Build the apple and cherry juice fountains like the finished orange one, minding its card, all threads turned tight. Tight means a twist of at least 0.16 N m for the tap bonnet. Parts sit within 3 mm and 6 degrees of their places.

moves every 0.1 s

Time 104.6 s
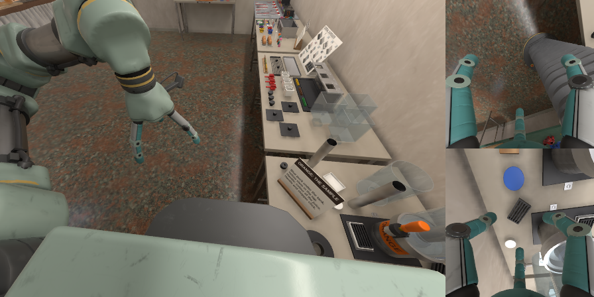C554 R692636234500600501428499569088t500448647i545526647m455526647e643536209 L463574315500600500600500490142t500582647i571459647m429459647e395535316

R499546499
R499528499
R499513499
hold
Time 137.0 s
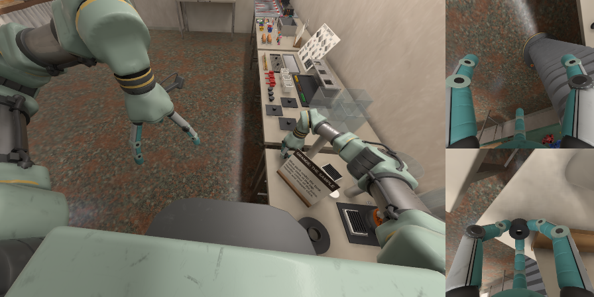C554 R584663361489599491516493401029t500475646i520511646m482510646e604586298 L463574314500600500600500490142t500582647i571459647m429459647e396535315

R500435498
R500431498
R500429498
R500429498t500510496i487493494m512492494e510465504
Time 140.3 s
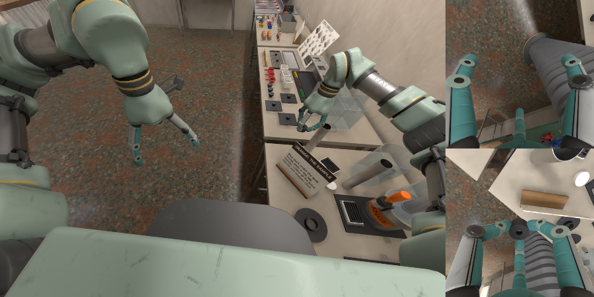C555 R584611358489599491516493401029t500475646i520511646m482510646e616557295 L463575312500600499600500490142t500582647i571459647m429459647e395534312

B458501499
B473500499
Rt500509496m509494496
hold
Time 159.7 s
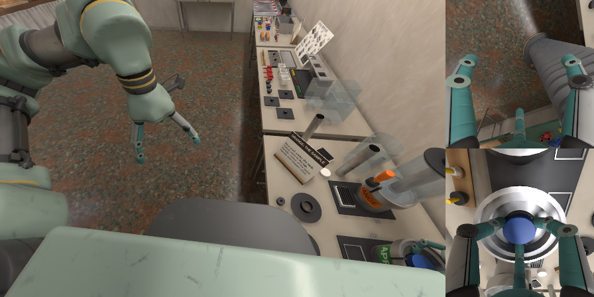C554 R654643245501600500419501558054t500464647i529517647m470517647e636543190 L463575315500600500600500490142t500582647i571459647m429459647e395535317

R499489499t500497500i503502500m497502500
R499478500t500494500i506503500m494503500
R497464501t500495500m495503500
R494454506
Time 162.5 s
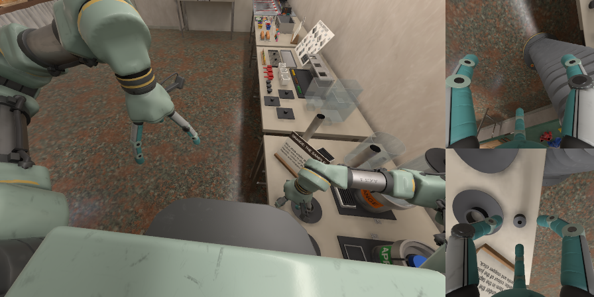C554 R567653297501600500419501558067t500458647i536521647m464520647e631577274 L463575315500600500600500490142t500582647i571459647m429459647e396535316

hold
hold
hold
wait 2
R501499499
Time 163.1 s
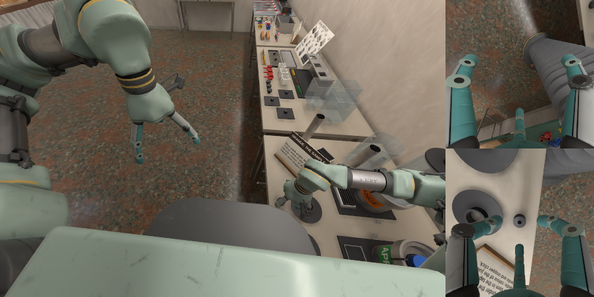C554 R567653297501600500419501558067t500458647i536521647m464520647e631577274 L463575315500600500600500490142t500582647i571459647m429459647e396535316

hold
hold
hold
hold
R500510507501500501500t500501500i499499500m502500500
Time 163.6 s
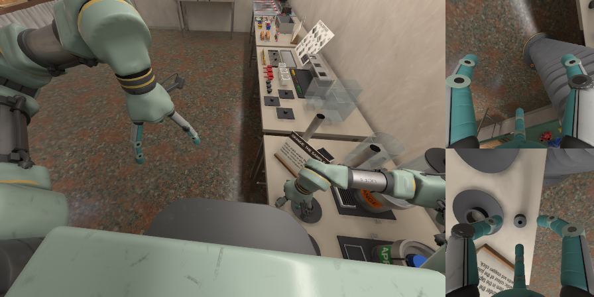C554 R567653297501600500419501558067t500458647i536521647m464520647e631577274 L463575315500600500600500490142t500582647i571459647m429459647e396535316

R501521513t500505499i494496499m507497499
R501533514t500503500i497498500m503499500
R501539510t500503499i496498499m504497499
R500537504t500508499i490495498m510494498
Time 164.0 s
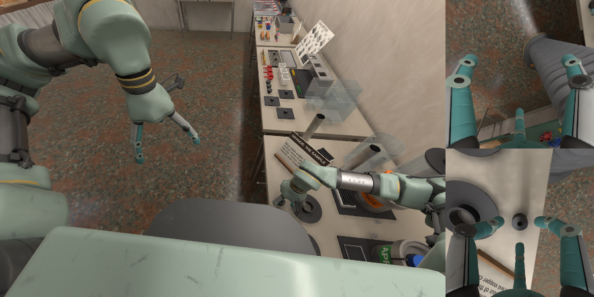C554 R568664302500600500419500558057t500462646i531518646m469518646e629582274 L463575315500600500600500490142t500582647i571459647m429459647e396535316

R500530501t500502500i497499500m503498500
R500518499t500506499i493496498m507496498
Rt500497501i505503501m495503501
hold
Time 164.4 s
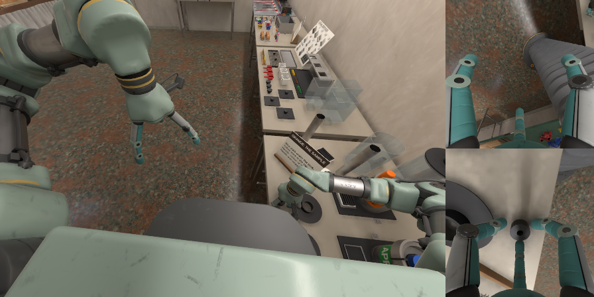C554 R568671302500600500419500558046t500467645i526515645m474515645e627587273 L463575315500600500600500490142t500582647i571459647m429459647e396535316

R499499499i506503502
hold
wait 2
Rt500505500i495497500m504498500
hold
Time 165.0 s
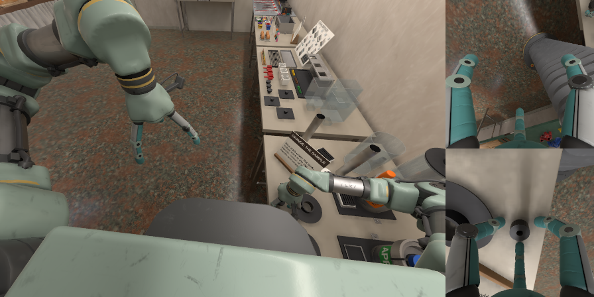C554 R568671302500600500419500558055t500464646i531518647m469518646e627587273 L463575315500600500600500490142t500582647i571459647m429459647e396535316

Rt500505500
Rt500505500i495497500m504498500
Rt500504500i495497500m504498500
Rt500505500i495497500
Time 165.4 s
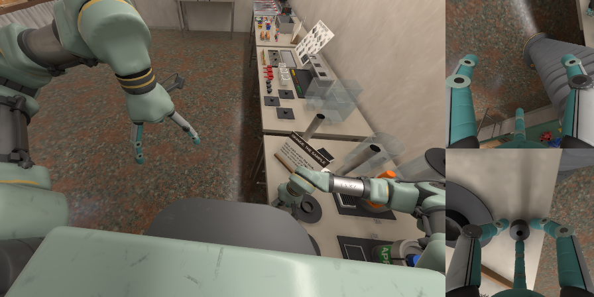C554 R568671302500600500419500558042t500471646i525514647m474515646e627587273 L463575315500600500600500490142t500582647i571459647m429459647e396535316

Rt500504500i495497500m503498500
Rt500504500i495497500m503498500
Rt500504500i495497500m503498500
Rt500504500i495497499m503498500
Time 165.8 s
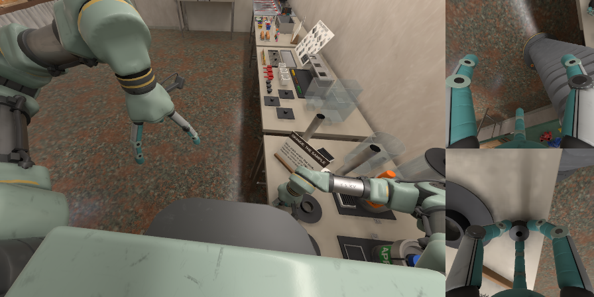C554 R568671302500600500419500558033t500476646i520511647m477513646e627587273 L463575315500600500600500490142t500582647i571459647m429459647e396535316

Rt500501500i499499499m499500500
Rt500505498i493496497m506496498
Rt500510496i487492494m513493495
Rt500513494i483490491m517491492
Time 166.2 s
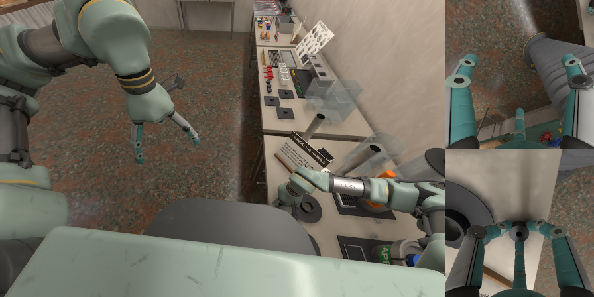C554 R568671302500600500419500558029t500477646i518510647m479512646e627587273 L463575315500600500600500490142t500582647i571459647m429459647e396535316

R500494499500501500500
R500484499500502500500t500508497i489494495m510494496
R501469499500504500500
R503455497500506500500
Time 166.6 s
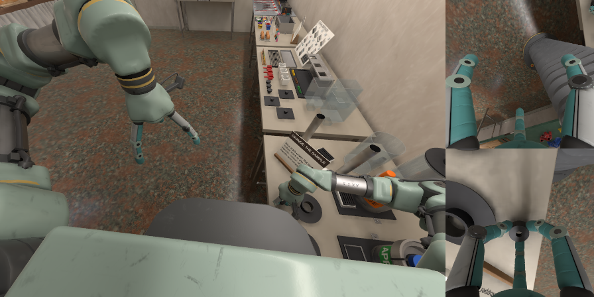C554 R568667302500600500420500560029t500478646i518510646m479512646e628585273 L463575315500600500600500490142t500582647i571459647m429459647e396535316

R507444494500509500500
R513437490500512500500e518476484
R521436484500514500500t500509496i487493493m512493494e522478472
R529440478500516500500t500511495i486492492m514492493e524480460
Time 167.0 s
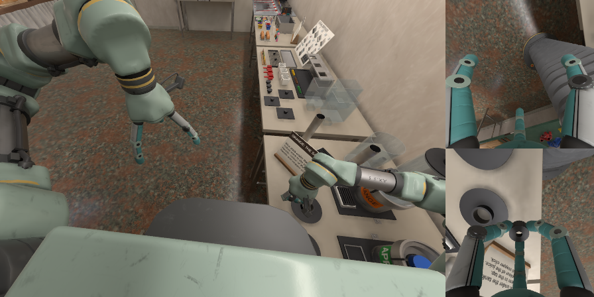C554 R572647299500600501428499570029t500478646i518510646m479512646e634577268 L463575315500600500600500490142t500582647i571459647m429459647e396535316

R537448472500518500500t500512495i484491492m515491493e526479449
R544457467499519500500e526477438
R543469468499517500500i485491492e521478439
R533481475499513500500e513485452
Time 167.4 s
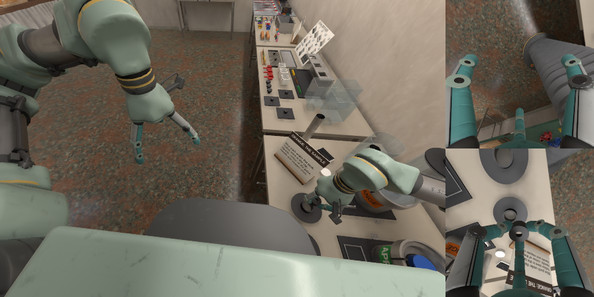C554 R585631290499600501444499583028t500478646i517510646m479512646e643569249 L463575315500600500600500490142t500582647i571459647m429459647e396535316

R523491483500509500500t500508497i490494496m511495496e507490466
R516495488500507500500e504494475
R515496489500506500500i490494495e503493477
R514496489500506500500i489493495e502494478
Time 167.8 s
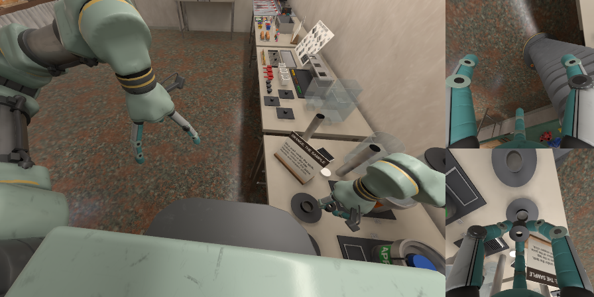C554 R592629285499600500453499588029t500478646i518510647m479513646e645565238 L463575315500600500600500490142t500582647i571459647m429459647e396535316

R515496488500506500500e502493477
R515496488500506499500e502493479
R514497489500506500500e501496479
R513498490500505499500e501496482
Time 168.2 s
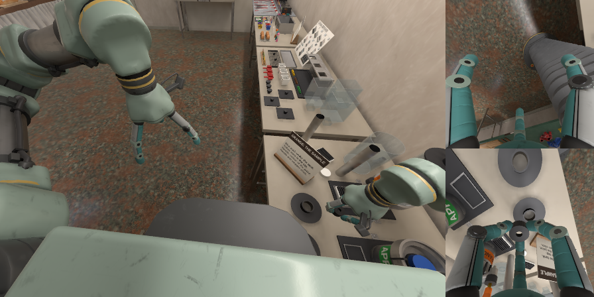C554 R597628281499600500459499591029t500478646i518510647m479513646e646562230 L463575315500600500600500490142t500582647i571459647m429459647e395535316

R512498490500505500500e499499482
R511498490500505500500e499500482
R512498490500505500500i489494495m510493495e498504480
R512498490500505499500e497509481
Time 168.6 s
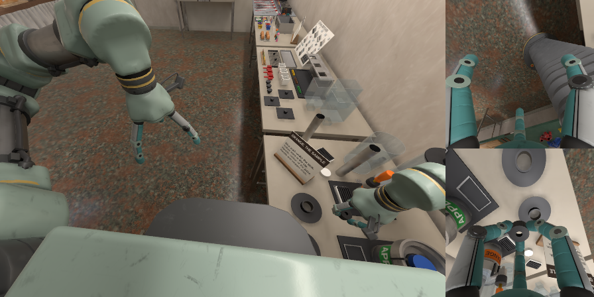C554 R601628279499600500464500593029t500478646i518510647m479513646e645562224 L463575315500600500600500490142t500582647i571459647m429459647e396535316

R512497490500505499500
R512498490500505499500
R512498490500505500500
R516498487500507500500e490522474
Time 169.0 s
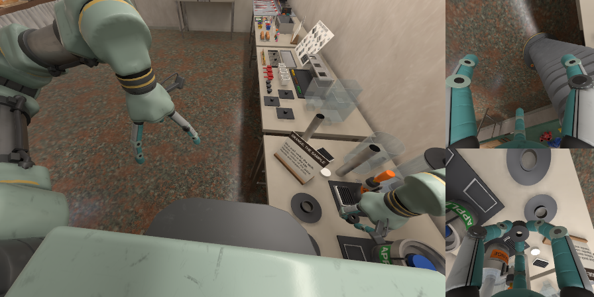C554 R606628276500600500470500595029t500477646i518510647m479512646e643568216 L463575315500600500600500490142t500582647i571459647m429459647e395535316

R529498478500512500500e483528457
R544497467500519500500
R554497459500523499500t500509496i488493494m512493495
R558497456499525499500t500511496i486492493m513492494
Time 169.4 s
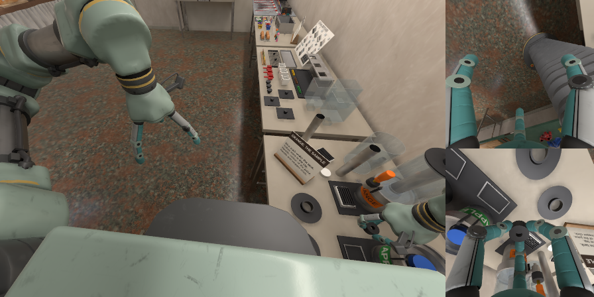C554 R618627267499600501488499599029t500477646i518510646m479512646e636577199 L463575315500600500600500490142t500582647i571459647m429459647e396535316

R558497456499525499500t500512495i484491492m515491493
R558497458499525499500
R557497459500525499500
R557497459500525499500
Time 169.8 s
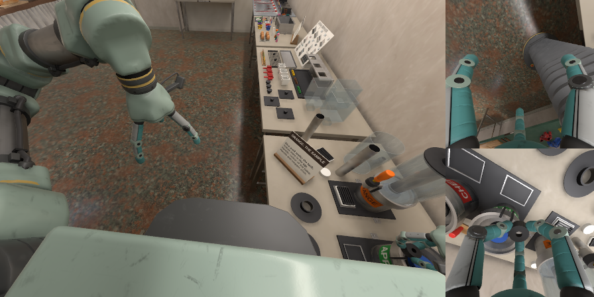C554 R638627253499600500517500598028t500478646i517510646m479512646e628578184 L463575315500600500600500490142t500582647i571459647m429459647e395535317

R557497458500524499500
R558497458499523499500
R558497458499522499500
R557499458499522499500
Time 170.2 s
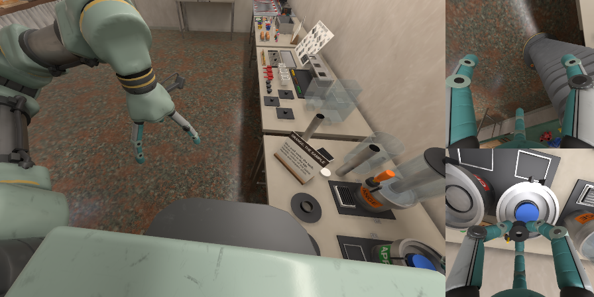C554 R656626241499600500541500591028t500478646i517510646m479512646e624577179 L463575315500600500600500490142t500582647i571459647m429459647e395535317

R556503459500521500500
R555508459500520500500
R554516461500518499500
R550526464499516499500
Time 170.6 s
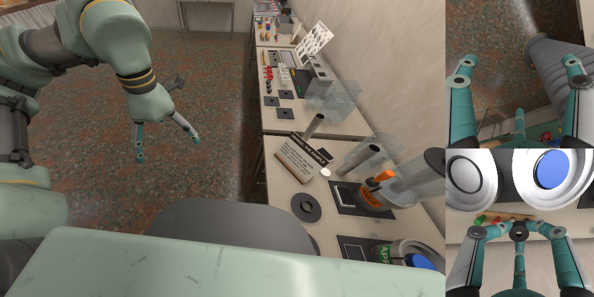C554 R678629226499600501564500577028t500478646i517510646m479512646e625576180 L463575315500600500600500490142t500582647i571459647m429459647e395535317

R542539469499515499500e509511519
R532546477499513499500
R520547485500510499500
R510540493500507499500
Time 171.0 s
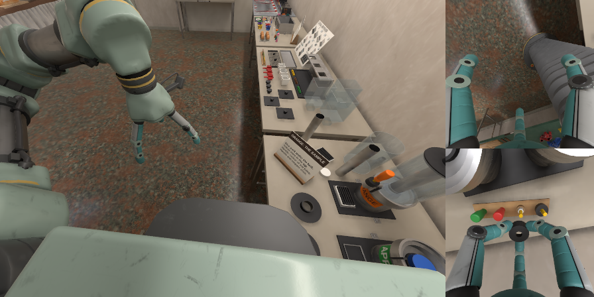C554 R690643217499600500576501565028t500478646i517510646m479512646e627581186 L463575315500600500600500490142t500582647i571459647m429459647e395535317

R503525497
R500511499i486491493m515492493
Rt500508496i490494495m511495495
hold
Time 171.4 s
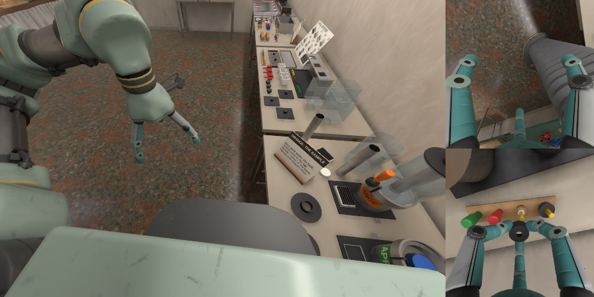C554 R692650216499600500578501563028t500478646i518510646m479512646e627584188 L463575315500600500600500490142t500582647i571459647m429459647e395535316

hold
Rt500508497m510494495
hold
hold
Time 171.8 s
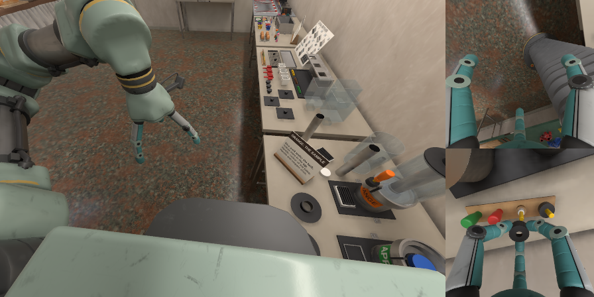C554 R692650216499600500578501563029t500477646i518510646m479512646e627585189 L463575315500600500600500490142t500582647i571459647m429459647e395535317

hold
hold
R498498499
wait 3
R494503503501500500500
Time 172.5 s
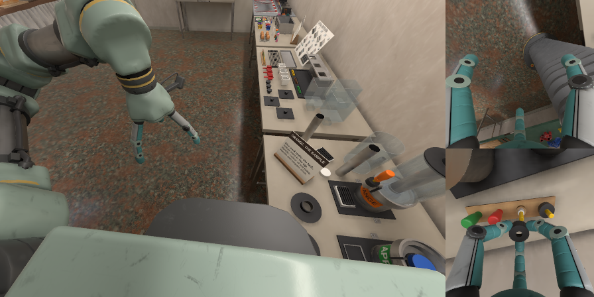C554 R691650216499600500578501563029t500477646i518510646m479512645e627585188 L463575315500600500600500490142t500582647i571459647m429459647e395535317

R491508506
R491510506
R495507504
R497504501
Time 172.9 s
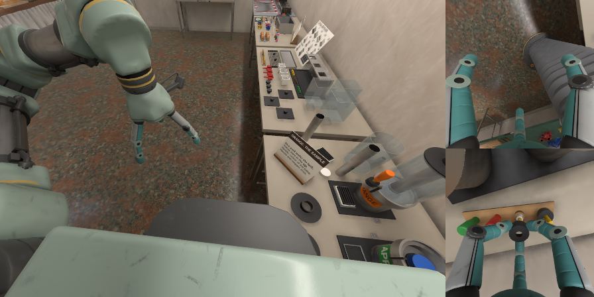C554 R689653218499600501578500563029t500477646i518510646m479512645e626587188 L463575315500600500600500490142t500582647i571459647m429459647e395535317

R499503500
R499503499
R499504499
hold
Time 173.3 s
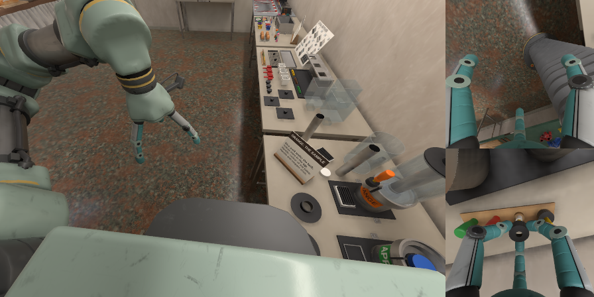C554 R689655218499600501578500563029t500477646i518510646m479512645e626588189 L463575315500600500600500490142t500582647i571459647m429459647e395535317

hold
R499499499
hold
hold
R499510499
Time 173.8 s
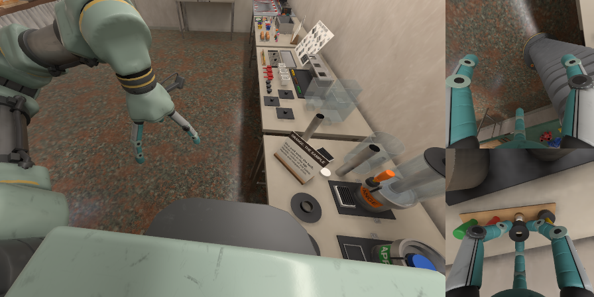C554 R689655218499600501578500563029t500477646i518510646m479512645e626588189 L463575315500600500600500490142t500582647i571459647m429459647e395535317

R499520500e501505507
R498527499e501508509
R499524499e502505508
R499516499
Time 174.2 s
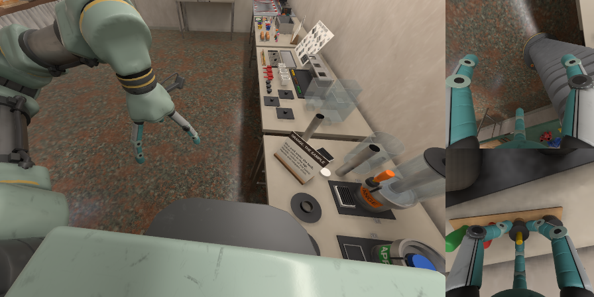C554 R689664218499600501578500563029t500477646i518510646m479512645e626591191 L463575315500600500600500490142t500582647i571459647m429459647e395535317

hold
hold
Rt500509497i489494495m510493496
hold
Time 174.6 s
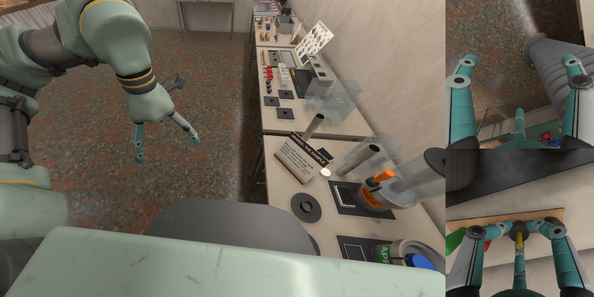C554 R689665218499600501578500563029t500477646i518510646m479512646e626591192 L463575315500600500600500490142t500582647i571459647m429459647e395535317

Ri490494495
hold
Rt500506498i492495497m508495497
Rt500502499i497498499m503498499
R499498499t500499500i501500500m499500500
Rt500498500i502501500m498501500
R499496499t500497500i503502500m497502500
R499490499t500496500i503502500m497502500
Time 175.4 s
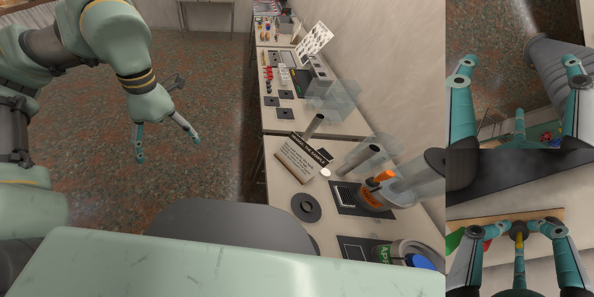C554 R689665218499600501578500563034t500475646i520511647m477513646e626591192 L463575315500600500600500490142t500582647i571459647m429459647e395535317

R499480499t500495500i507504500m496503500
R499466500m498502500
R499455499501498500500i504503500m499501501
R498451494501486500500t500499500
